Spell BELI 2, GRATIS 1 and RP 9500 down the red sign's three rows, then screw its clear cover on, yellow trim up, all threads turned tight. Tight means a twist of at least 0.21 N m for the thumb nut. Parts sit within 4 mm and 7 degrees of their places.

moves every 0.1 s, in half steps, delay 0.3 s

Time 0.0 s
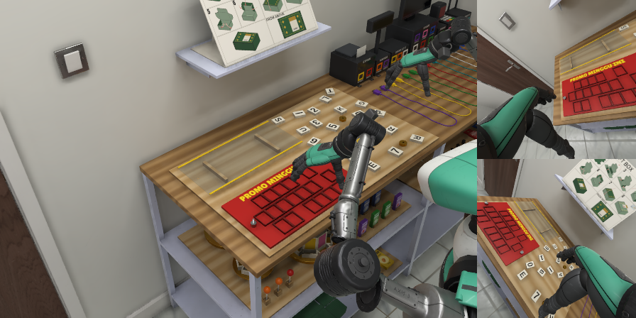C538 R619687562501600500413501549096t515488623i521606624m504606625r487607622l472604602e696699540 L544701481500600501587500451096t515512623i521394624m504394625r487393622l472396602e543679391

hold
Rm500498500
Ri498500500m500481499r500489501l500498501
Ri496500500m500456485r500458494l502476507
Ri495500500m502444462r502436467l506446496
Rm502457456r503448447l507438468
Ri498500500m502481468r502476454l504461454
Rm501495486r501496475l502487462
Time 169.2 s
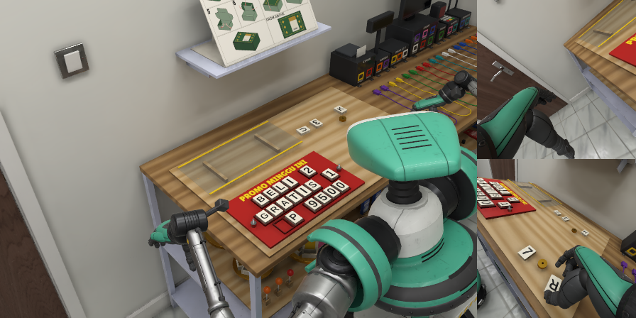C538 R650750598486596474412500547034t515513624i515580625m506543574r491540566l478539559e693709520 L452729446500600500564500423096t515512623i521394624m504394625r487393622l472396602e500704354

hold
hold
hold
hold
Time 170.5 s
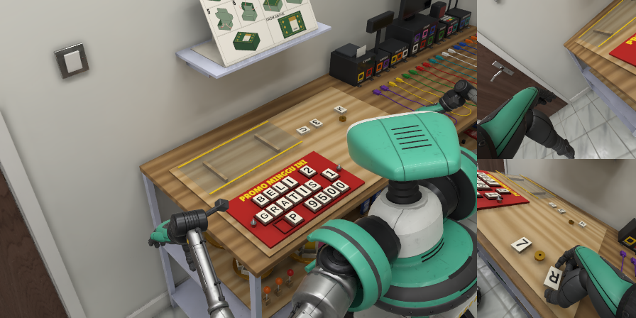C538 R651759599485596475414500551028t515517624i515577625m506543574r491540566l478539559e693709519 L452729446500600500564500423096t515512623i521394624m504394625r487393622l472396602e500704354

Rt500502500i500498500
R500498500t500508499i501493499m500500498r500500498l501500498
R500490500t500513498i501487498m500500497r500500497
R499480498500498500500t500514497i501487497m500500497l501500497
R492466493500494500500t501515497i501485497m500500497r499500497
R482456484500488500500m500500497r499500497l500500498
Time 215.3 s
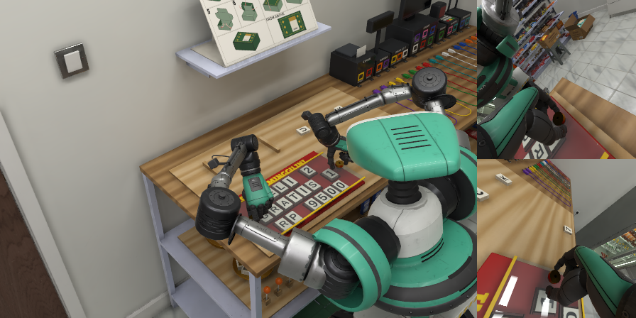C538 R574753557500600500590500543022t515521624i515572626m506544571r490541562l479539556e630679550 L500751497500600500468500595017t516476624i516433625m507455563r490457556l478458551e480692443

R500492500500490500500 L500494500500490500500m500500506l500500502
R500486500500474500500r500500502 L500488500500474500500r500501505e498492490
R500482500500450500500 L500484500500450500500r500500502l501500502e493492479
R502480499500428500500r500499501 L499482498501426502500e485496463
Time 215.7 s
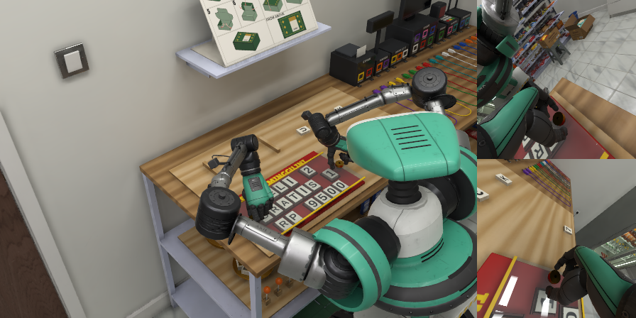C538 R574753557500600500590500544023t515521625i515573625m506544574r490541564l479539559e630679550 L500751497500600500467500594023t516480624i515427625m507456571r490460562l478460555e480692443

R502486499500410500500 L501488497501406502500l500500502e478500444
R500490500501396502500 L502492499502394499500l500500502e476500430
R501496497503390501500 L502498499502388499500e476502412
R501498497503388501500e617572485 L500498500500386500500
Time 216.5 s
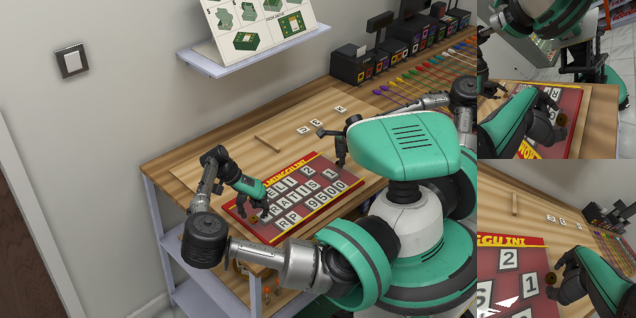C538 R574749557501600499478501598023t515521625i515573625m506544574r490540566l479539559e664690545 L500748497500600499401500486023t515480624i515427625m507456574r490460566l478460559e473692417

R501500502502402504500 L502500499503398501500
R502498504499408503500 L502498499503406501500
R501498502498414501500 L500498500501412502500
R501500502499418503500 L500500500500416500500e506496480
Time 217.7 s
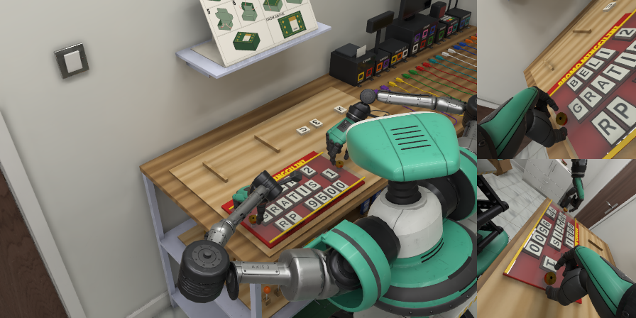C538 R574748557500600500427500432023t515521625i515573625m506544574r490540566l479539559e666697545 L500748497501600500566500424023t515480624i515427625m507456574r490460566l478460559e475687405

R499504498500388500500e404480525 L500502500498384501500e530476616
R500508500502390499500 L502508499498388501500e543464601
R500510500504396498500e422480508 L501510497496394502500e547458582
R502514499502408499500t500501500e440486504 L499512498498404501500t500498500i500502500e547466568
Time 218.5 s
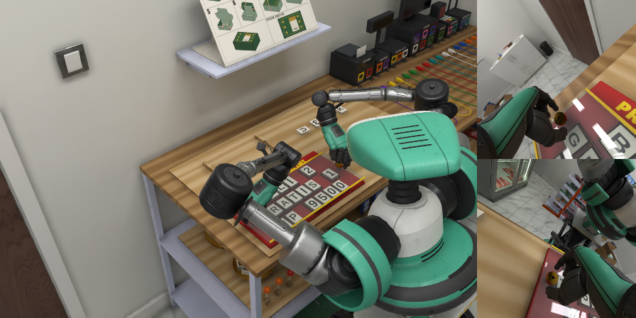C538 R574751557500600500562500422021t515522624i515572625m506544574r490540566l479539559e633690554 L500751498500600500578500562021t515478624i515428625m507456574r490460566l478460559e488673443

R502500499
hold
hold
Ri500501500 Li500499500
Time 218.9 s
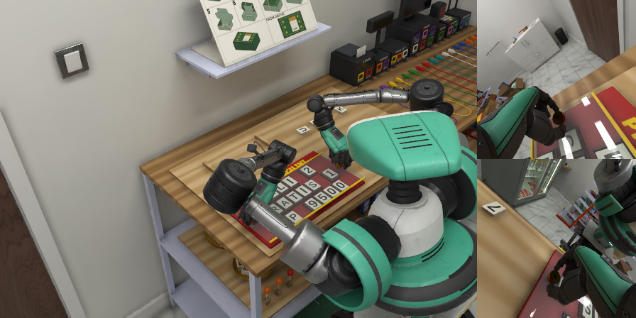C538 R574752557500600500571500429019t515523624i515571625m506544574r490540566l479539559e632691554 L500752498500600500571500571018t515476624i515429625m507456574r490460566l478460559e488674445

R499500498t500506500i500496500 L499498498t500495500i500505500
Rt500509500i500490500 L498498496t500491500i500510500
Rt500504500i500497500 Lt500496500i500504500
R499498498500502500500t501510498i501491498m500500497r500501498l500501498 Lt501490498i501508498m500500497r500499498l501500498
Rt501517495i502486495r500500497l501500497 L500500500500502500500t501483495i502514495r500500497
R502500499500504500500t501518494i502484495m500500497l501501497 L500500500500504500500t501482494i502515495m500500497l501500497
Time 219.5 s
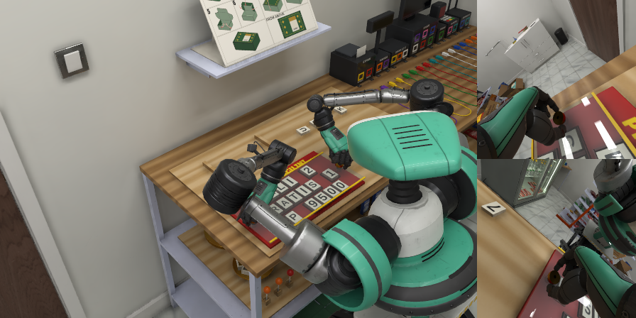C538 R574752557500600500570500429014t515527624i515567625m506544574r490540566l479539559e632691554 L500751497500600500571500571014t515474624i515434625m507456574r490460566l478460559e488673444

R502498499500514500500t501520494i502483495m500500497r500500497l501501498 L499500498500514500500t502480494i503517495m500500497r500500497
R502498499500528500500m500500497r500500497l500500498 L499498498500528500500i503517495m500500497r500500497l500500498
R502498499500550500500m500500497l500500498 L500498500500552500500m500500497l500500498
R500498500500572500500t503520494m500500497r500500497l500500498e539500497 L500500500500576500500m500500497r500500497l500500498
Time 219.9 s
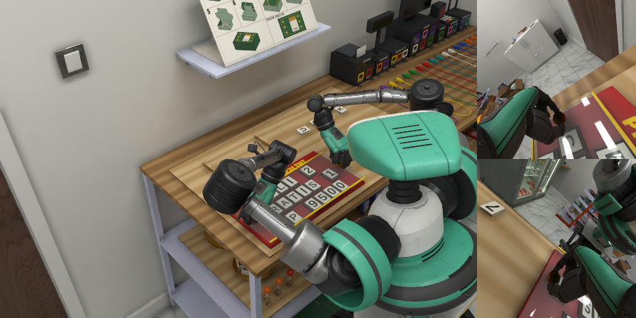C538 R573753557500600500568500427012t515528624i516565625m506544571r491540563l479540556e632691554 L500752497500600500573500569011t514472624i515435625m507456571r490460563l479460557e488673444

R500498500500592500500t504516495i502487496m500500497l500501498 L499500498499596498500t500487497i501510497m500500497l500499498
R500498500500606500500t505517495i502486496m500500497r499501497l500501498 L499500498499608498500t500490498i501509498m500500497r500499497l500499498e476492421
R500498500498610501500t505518494i502484495m500500497l500501498 L501500497500614500500t500488497i502511497m500500497l500499498
R502498499498610501500t505519494l500501498e596516475 L504500498500614500500t500485495i502513496l500499498
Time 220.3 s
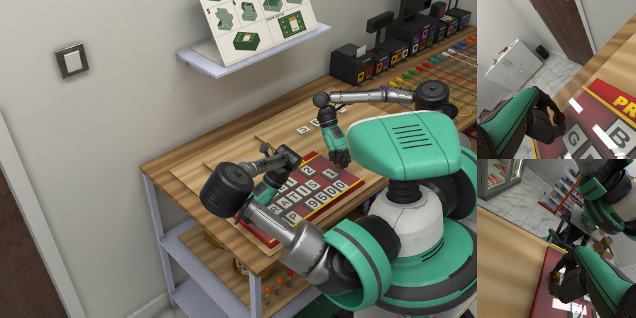C538 R574753557500600500532500405011t513529624i515565625m507544567r491540560l479540554e641692553 L500752498500600500595500530011t516471624i516435625m507456567r490460560l479460554e485672436

R502498499501612502500m500501498r500501499 L504500498499614498500t499483495i502515495m500499498r499499499e460558377
R502498499501610502500 L501500497499614498500t500482494i503518494
R502498499498604501500 L501502497501608497500r500499499
R500498500498596501500r500501499 L502500499501600497500t499484495r500499499e498546415
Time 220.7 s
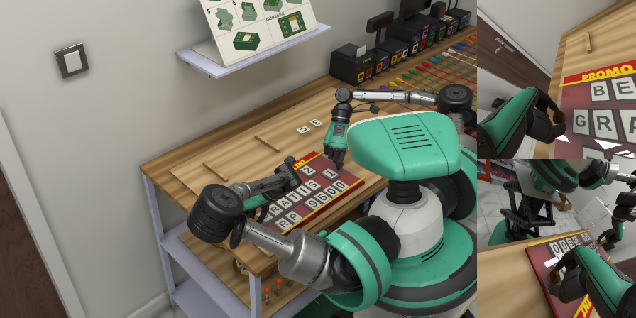C538 R574753557501600500453500412011t514529624i515565625m507544564r490541557l478541552e660696548 L500751497500600499586500450010t517471624i515434625m507456564r490459557l478459552e478677413

R500500500501590502500 L502500499501592497500
R502500499501584502500 L502500499501586497500
R502500499500580500500 L502502499501584497500e496538486
R500500500499580498500 L500502500500586500500e490540502
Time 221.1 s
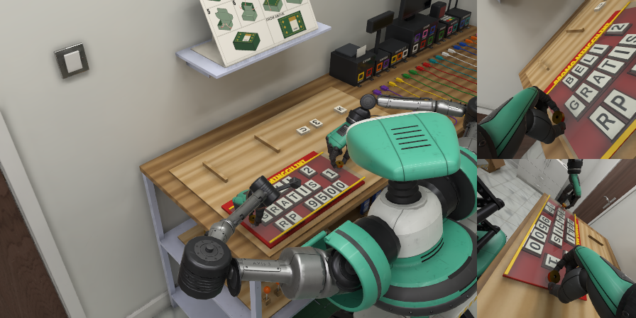C538 R573753557501600499405500468011t515529624i515565625m507545563r490542556l478542551e675702539 L500751497500600499526499404010t515470624i516434625m507455563r490458556l478458551e476688395

R500500500500584500500e505506496 L500500500500588500500t503484495r500499499e487546519
R502500499500588500500 L501500502499590498500e485548538
R502500499499594498500 L503502501499596498500
R500502500499600498500 L502502499499604498500
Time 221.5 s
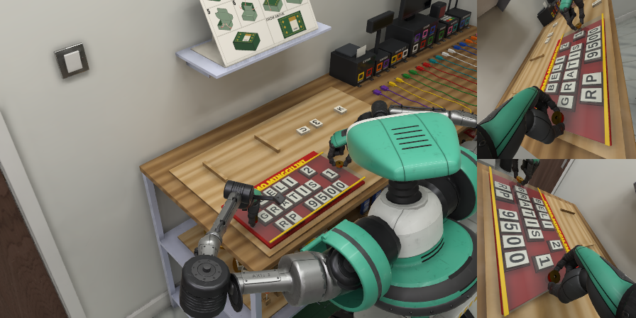C538 R574753557500600500404501527011t515529624i515565625m507545563r490542556l478542551e680705535 L500751497500600500465500406010t514470624i516435625m507455563r490458556l478458551e474696395

R500502500499606498500 L502500499500610500500
R500500500499610498500e402436555 L503500501500614500500
R500500500499612498500 L503502501499616498500
R500500500499612498500e378440541 L503500501497618499500t501481494i501515495e514490606
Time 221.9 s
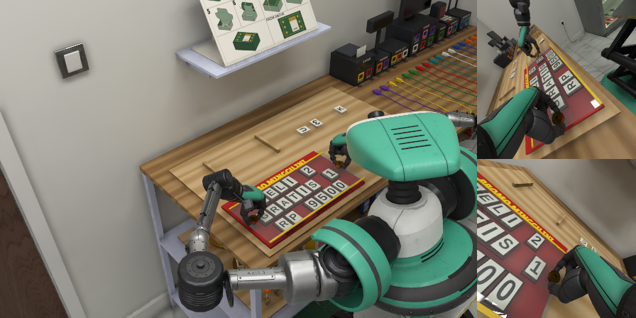C538 R574753557500600500444500583011t515529624i515565625m507545563r490542556l478542551e672700542 L500752497500600500412500453011t515471624i516436625m507455563r490457556l478458551e472701409

R500500500499612498500 L502500499498618501500e521484603
R503500501498612496500 L502500499499616503500
R502500499498606496500e407470508 L503500501499608503500e528474573
R502500499498594496500t503514496i502488496r500501500e424462498 L503500501497598504500t499485496i502511497e531448561
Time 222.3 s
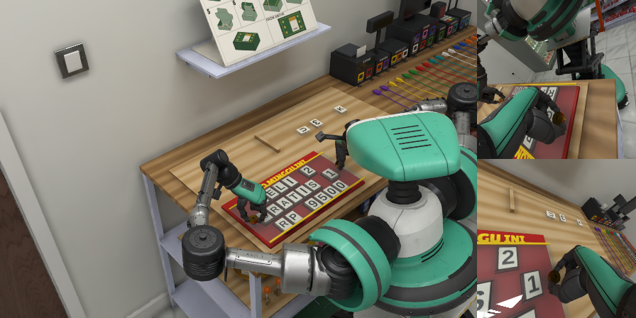C538 R573753557498600500522500598011t514529624i515565625m507545563r490542556l478542551e649688551 L500752498501600501406501535011t517472624i515436624m507455563r490457556l478458551e474700431

R502500499499574498500t501505499i501496499r500501500e446470494 L502498499497576504500t499495499i501504499e527450545
R502500499497552499500t500499500i500501500r500499500e465476492 L502498499497552504500t499501500i500499500e522458523
R500498500497528499500t500499500i500502500r500499500 L500498500499528503500t499502500i500499500
Rt501499500i500502500 L499500498500512504500t499502500i500498500
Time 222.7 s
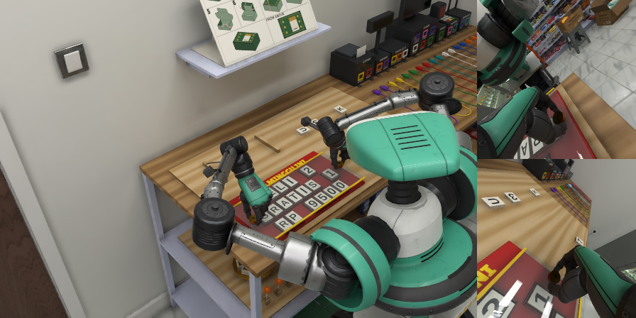C538 R573753557499600501581500558011t514529624i515565625m507545563r490543556l478542551e633682551 L500752498501600501456500590011t519472624i515436625m507455563r490457556l478458551e480693443

Rt501498500i500502500 Lt499502500i500498500
Rt501494500i500505500m500500502r500500501l500499501 L497498499t499506500i500495500m500500502r500501501l500501501
Rm500499506r500498503l501498503 Lt498507500i500494500m500501506r500501502l500501504
Ri500504500m500498507r500499506l500498505 L500500500500500500500t498505500m500502507r500502506l500501503
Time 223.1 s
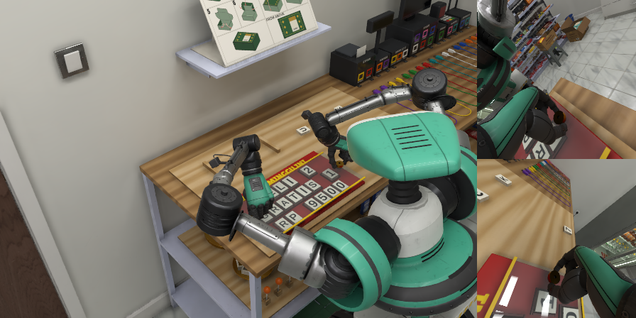C538 R574753557500600500590500543014t514527624i515567625m507545563r490542556l478542551e631680551 L501752498500600500473500596015t518474624i515434625m507455563r490457556l478458551e481690444

R502498499500498500500m500499507 L500498500500498500500t498502500m499501507r500501504l501502506
R502494499500488500500i500501501m500500506r500500503 L500492500500486500500m499500506r500503504l500500503
R500488500500472500500r500500502l501500502 L499488498500470500500t499499500i500499500r500502503l500500503e496492486
R499484498500450500500r500500502 L499486498500448500500r500501503l500500502e492492477
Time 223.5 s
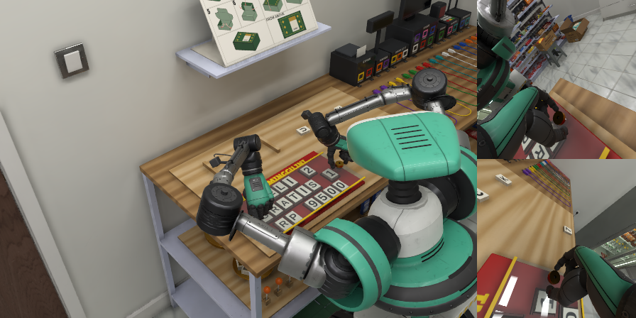C538 R574753557500600500590500543022t515521624i515572625m507543569r490540561l478539555e631680551 L500752498500600500473500596023t516480624i515428625m507457569r490459560l478460554e481690444

R501484497500428500500e545490492 L500484500501424502500r500500502e486498465
R502488499501408502500r500500502l500500502e568496490 L499488498501404502500r500500502e477502447
R500492500501396502500r500500502e587510488 L501492497500392500500r500500502l501500501e475500428
R499496498500390500500l500500502e605542488 L501496497502386499500r500499501e476502412
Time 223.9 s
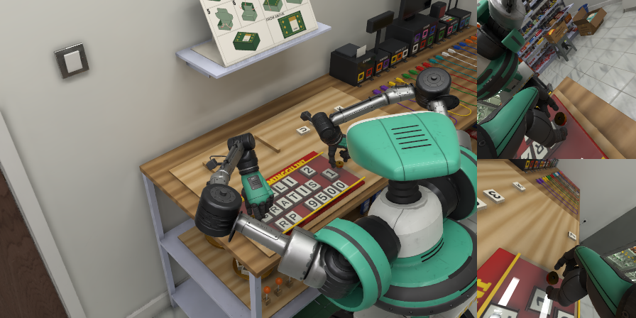C538 R574750557500600500575500566022t515521624i515573626m507544574r490541564l479539557e637679550 L500749498500600500446500584023t515480624i515427625m506456574r490461564l478460558e479690440

R502500499502388499500 L500498500503384501500r500499501
R502500499503388501500e623588471 L500500500503384501500e486500394
R502498499501390502500 L501498497503386501500
R503498501501392502500 L501500497503388501500e504496399
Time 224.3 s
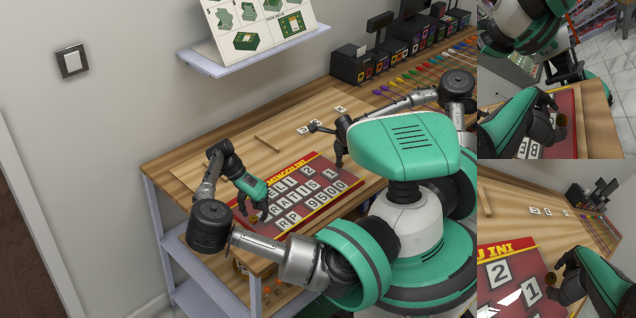C538 R573749557500600499507501600023t515521624i515573626m507544574r490541566l479539559e658686547 L500748497499600500402499520023t515479624i515427625m506456574r490460565l479461559e474690423

R503500501501394502500 L501500497502390499500
R501500502501404502500 L499498498502398499500e514492425
R501500502499414503500 L500500500503408501500
R499498503499418503500 L500500500501414502500
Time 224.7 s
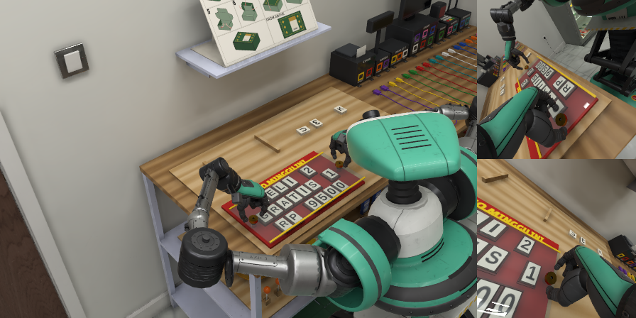C538 R574749557501600500433501574023t515521624i515573626m507544574r490541566l479539560e677702538 L500748497499600499420499440023t515479624i515427625m506456574r490460566l479461559e474689402

R501500502501420502500 L502498499500418500500e507498477
R501500502501422502500 L503498501500420500500e498514490
R500500500500420500500 L500500500501416502500e492526511
R498500501500414500500 L498500501501408502500e486526531
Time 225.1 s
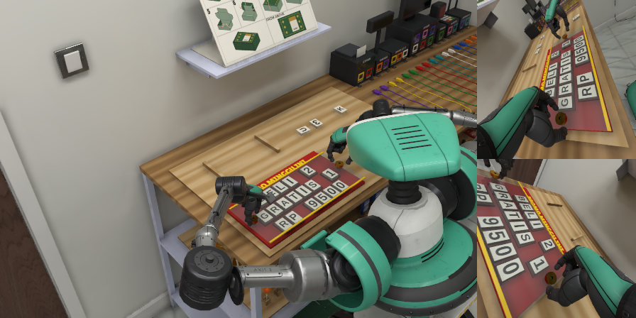C538 R574749557500600500402500519023t515521624i515573626m507544574r490541566l479539560e680704536 L500748497500600499475499403023t515479624i515427625m506456574r490460566l479461559e477687393

R498500501500406500500 L499498503501402502500
R500498500500398500500 L499498503501394502500
R500500500501392502500 L499498503501386502500
R500500500501390502500 L500500500501384502500e511456623
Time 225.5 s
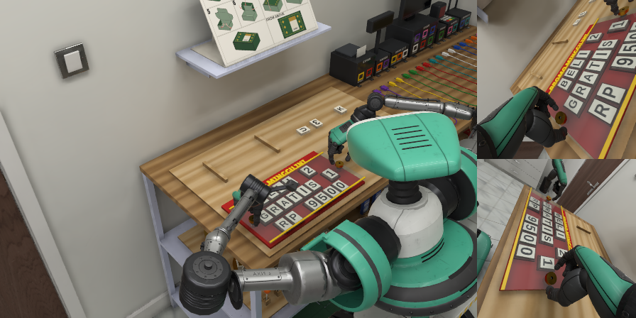C538 R574749557500600500409500458023t515521624i515573626m507544574r490541566l479539560e671699542 L500748497501600499538499408023t515479624i515427625m506456574r490460566l479461559e474691398

R499500498502388499500 L500500500499384503500e523456626
R499502498502388499500 L499502498498382501500e530468616
R499506498502390499500e409484518 L499506498498384501500e545458605
R499512498502396499500 L499510498496392502500e554446587
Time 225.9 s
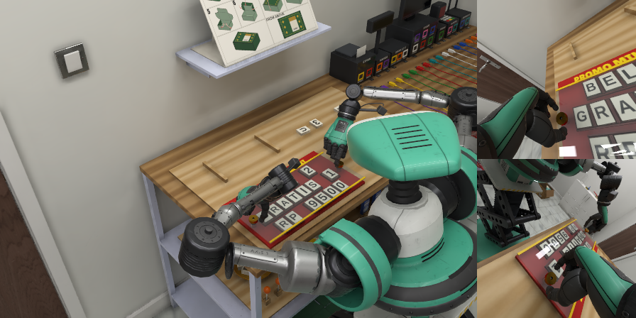C538 R574749557500600500466500406023t515521624i515573626m507544574r490541566l479539560e652694551 L500748497501600501594500465023t515479624i515427625m506456574r490460566l479461559e476683422

R500514500502406499500t500501501i500498500 L499510498496402502500t500498500e547460567
R502514499502428499500t500503500i500495499 L502510499498424501500t500497500i500501500e531484547
R500510500502452499500t500501500i500499499 L500510500500448500500t500491499i500508499m500500499r500500498l500500499e522488529
R500506500502474499500 L499508498500472500500t499500500i500500501m500500501r500500501l500501500e515492517
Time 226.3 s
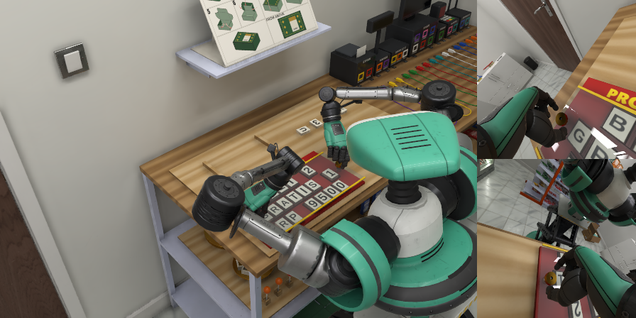C538 R573751557500600499543500410023t515521624i515573626m507544574r490541566l479539560e636692554 L500750497500600501590500545023t515479624i515427625m506456574r490460566l479461559e486674440

Ri500502500 Lt500494499i500506499m500500499r500500499l500500499
R502500499500498500500 Lt500503501i500498501m500500501r500500501l500500501
hold
hold
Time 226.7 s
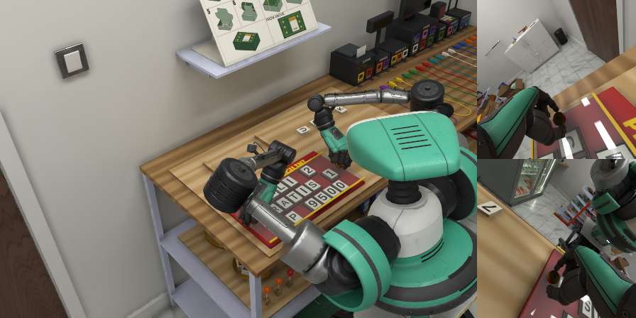C538 R573753557500600500569500427020t515522624i515571625m507544574r490541566l479539560e632691554 L500752497500600500570500572018t515476624i515429625m506457574r490460565l479461559e489672444

Lt500502500
R500500500t500502500i500499500 Lt500497500i499503500
Rt500508500i500493500 L501500502t500494500i499506500
Rt500502500i500497500
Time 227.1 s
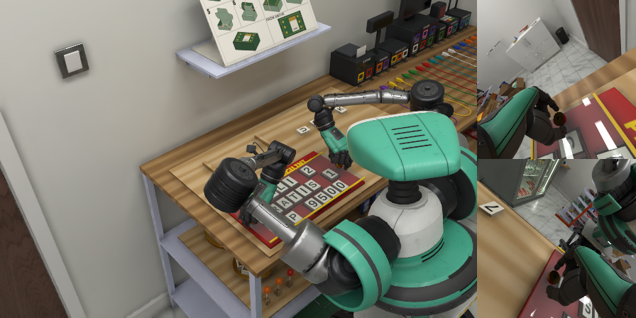C538 R574753557500600500569500428021t515522624i515572625m507544574r490541566l479539560e632691554 L500752497500600500570500571020t515477625i516428626m506457574r490460566l479461560e489672444

R500500500500502500500t500506499i500495499m500500499r500500499l500500499 Lt500499500i500507500
Rt501511497i501490497m500500497r500500497l500500497 L500500500t501496499i501503499
Rt502519495i502484495l501500497 Lt501490497i501509497m500500499r500500499l500500499
R500498500500502500500m500500497r500500497 L502500499500504500500t502482495i502515495m500500497r500500497l500500497
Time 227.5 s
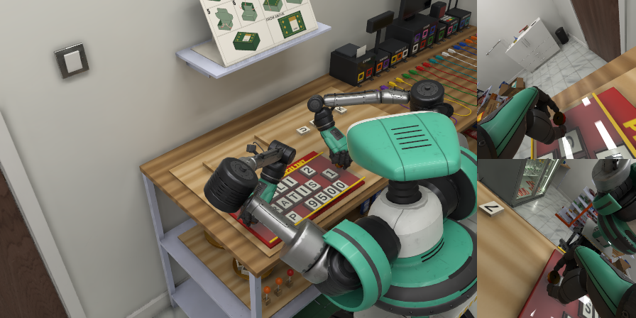C538 R574753557500600500569500428015t515525624i515568625m507544574r490541566l479539560e632692554 L500752497500600500570500571015t515475625i515433626m506457574r490460566l479461560e489672444

R500498500500514500500t502518495i503484496m500500497r500500497l501501498 L500500500500514500500t502478494i503519494l501500497
R500498500500528500500t502518495m500500497l500500498 L500498500500528500500m500500497r500500497
R502498499500552500500t502515496i502487497m500500497r500500497l500500498e526500499 L500498500500550500500t501486496i502513496m500500497r500500497l501499498
R500498500500574500500t503517495i501485495m500500497r500500497l500500498 L500500500500570500500t501485496i502514496m500500497l501500498
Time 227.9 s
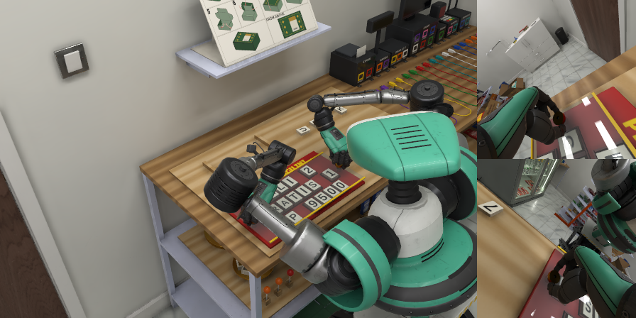C538 R573753557500600500567500426011t515528624i515566624m507544570r490541562l479539557e633692554 L500752497500600500572500570012t515473624i515435625m506457572r490460564l478461558e489672444

R500498500500592500500t504518495i501484495m500500497l500501498 L499500498500588500500m500500497r500500497l500500498e484486448
R500498500501604502500t504520494i501483494m500500497r499501497l500501498 L501500497499600498500m500500497r500500497l500500498
R502498499501608502500m500500497l500501498e591510482 L502500499499606498500m500500497l500500498e474498415
R500498500498610501500 L502500499499608498500t499484495i502516495m500500497r500499498l500499498e464522400
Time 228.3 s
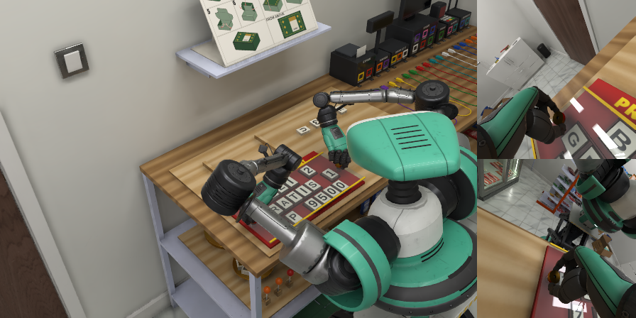C538 R573753557501600500529500404011t513528624i516565625m507544567r491540559l479540554e641693553 L500752497500600500594500534011t516472624i515436625m506456569r491460561l479460555e486670437

R500498500498610501500 L504500498500608500500t499482495i503518494m500500497l500499498e456552388
R503498501498610501500t505519494i503483495m500501499r500502499l500501499 L504500498502608499500t499482494i503520493m500499498r499499498e459578380
R502498499499610503500 L504500498501606497500i503519493m500499498r499499499
R502500499501610502500 L503502496499606498500m500499499r499499499l500499499
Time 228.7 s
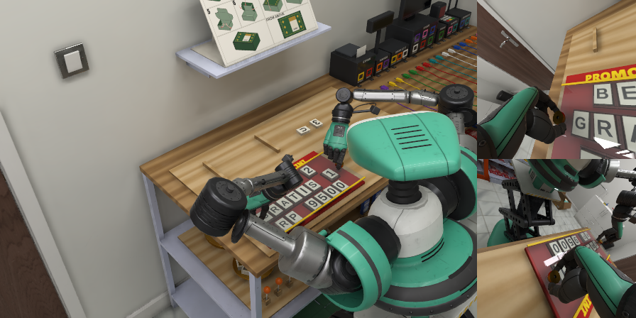C538 R573753557501600500451500413011t514529624i515565624m507544563r490541557l478541552e660696548 L500752497500600499591500458010t517471624i515435625m506456565r491460558l479460553e479675416

R502500499500602500500 L504502498499598498500
R502500499498592501500 L502502499501590497500
R502500499500588500500 L502502499500586496500t500484495r500498499
R502500499500586500500 L502502499498584496500e494530492
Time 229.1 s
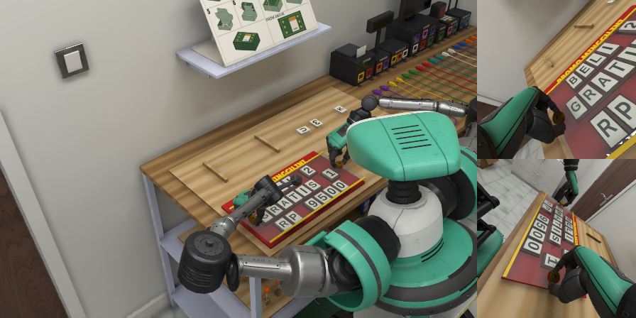C538 R573753557500600500403500475011t514529624i516565625m507545563r490543556l478542551e677703539 L500752497499600500535500406010t516470624i515434625m506455563r490459557l478459552e475688396

R500500500499586498500 L502502499499584498500
R500502500499590498500 L501502497499588498500
R500502500501594497500 L502502499497592499500
R500502500501600497500 L502502499497598499500
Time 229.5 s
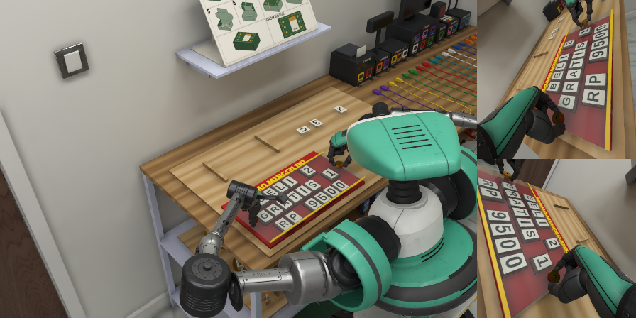C538 R574753557499600499408500538011t514529624i516565625m507545563r490543556l478542551e680706535 L500752498499600500473500404011t515471624i515435625m506455563r490457556l478458551e475694394

R500502500500608496500e411444555 L502502499497604499500e490504582
R500500500500612496500 L502502499497608499500
R500500500500612496500e378438546 L502502499497608499500t501481494e502498598
R500500500501612497500 L502502499497608499500
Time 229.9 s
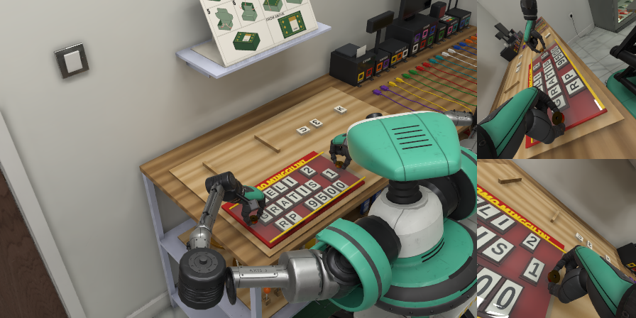C538 R574753557499600499455500589011t514529624i516565625m507545563r490543556l478542551e669698544 L500752497499600500418500443011t515471624i515436625m506455563r490457556l478458551e472696407

R500500500500612496500e386466525 L502502499498608501500
R500500500498606496500e399464512 L502502499498610501500e520496590
R500500500498598496500t505518495i502484495e416460500 L500502500498610501500
R500500500498582496500t503509498i501492498e436466495 L503502501498604501500
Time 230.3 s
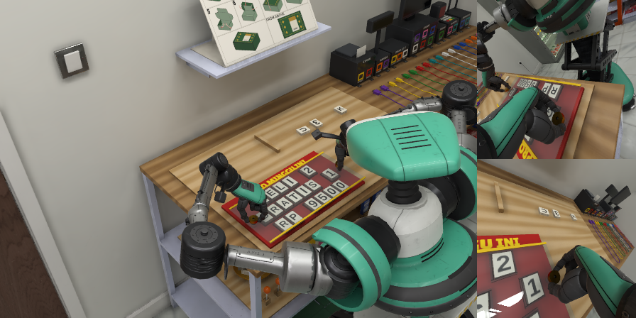C538 R574753557498600500535501594011t514529624i516565625m507545563r490543556l478542551e645689552 L500752497500600501402500518011t515472624i515437624m506455563r490457556l478458551e474696427

R500500500498560496500t500499500i501500500 L503500501498596501500t499481494i503516495e525488559
R500500500499536498500i500501500e476488496 L500500500498580501500t498491498i501508498e524474542
R500500500499516498500t500498500i500501500 L500500500498560501500t498500500i500499500
Rt500498500i499502500 L502500499499536503500t499501500
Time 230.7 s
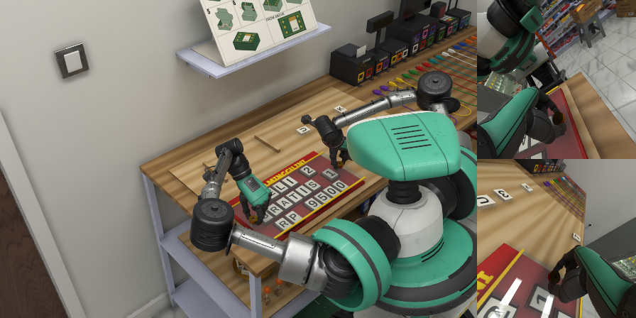C538 R574753557499600500585501553011t514529624i516565625m507545563r490543556l478542551e632682551 L500752497501600501443499582011t518472624i515437624m506455563r490457556l478458551e479694441

Rt500497500i500503500 L500502500499516503500t498502500i500499500
Rt501494500i500507500m500499505r500499502l500499501 Lt498502500i500498500
Ri500505500m500498507r500498506l501498505 Lt498504500i500497500
Rm500498508r500499504l500498504 Lt497507500i500493500m500501505r500501502l500500502
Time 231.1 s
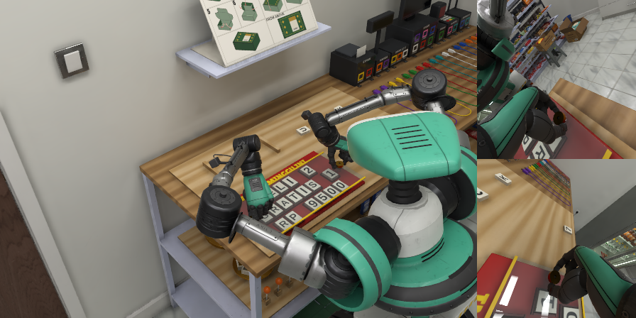C538 R574753557500600500590500543015t514526624i516567625m507545563r490543556l478542551e631681551 L500752497501600500477500597013t518474624i515435625m506455563r490457556l478458551e481692444

Rm499500506r500499503l501498506 Lt497508500m500501506r500502506l500501503
Rm499501505r500498504 Lt497508500i500495500m500500506r500502504
R500498500l501500504 L498500501t497506500i500497501m500500506r500503504l501502505
R500494500500488500500l500500502 L498496501499488503500i500497501m500500505r500502504l500501503
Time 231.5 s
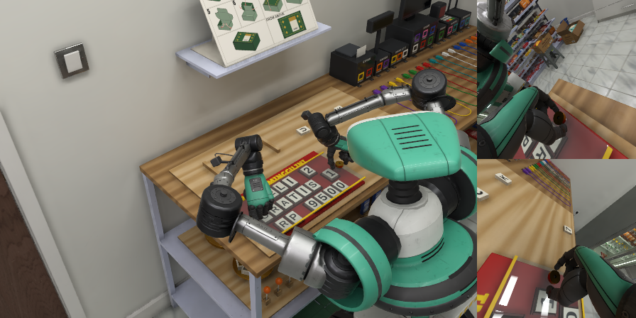C538 R574753557500600500590500543022t515521624i516573625m507543570r490541560l478540555e631681551 L500752497501600500478500597019t517477624i515430625m506456565r490458557l478458552e481692444

R500488500500474500500r500500502 L498490501499472503500m500500504l500500503
R502484499501452502500 L499484498501448502500t501498500i500501500l500500502e492494484
R502482499501428502500r500501501 L499482498503428501500t501497500m500500501r500499502e486492465
R502486499502408499500r500501501e565496492 L499486498501408502500t501497500e480498452
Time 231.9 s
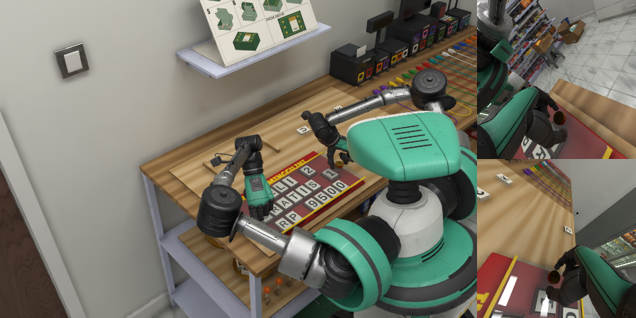C538 R574752558500600500588500548023t515521624i516573625m506544574r490539564l479539559e632681551 L500751498500600500472500596027t514483624i515425626m506456572r490461563l478460557e481692444

R500492500502396499500e583508488 L499494498500394500500t501498500l501500501e477504436
R499496498500390500500 L499498498502388499500
R501500497500388500500 L501500497502386499500r500500501e477504407
R502500499501388502500 L502496499501386502500l500501501
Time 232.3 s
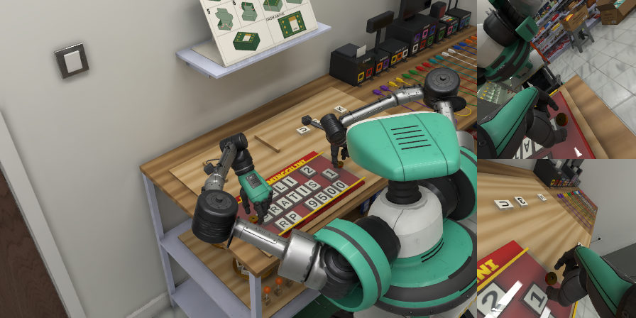C538 R574749558500600500548500588023t515521624i516573625m506544574r490540566l478539559e646680549 L500748498499600500424500565024t514481624i515426626m506456574r490460565l478460558e477691434

R502500499501390502500 L502498499501388502500e491496396
R502500499501392502500e596588455 L500500500503390501500
R503500501501392502500 L499500498503392501500e507496402
R504502503501400502500 L499502498503398501500
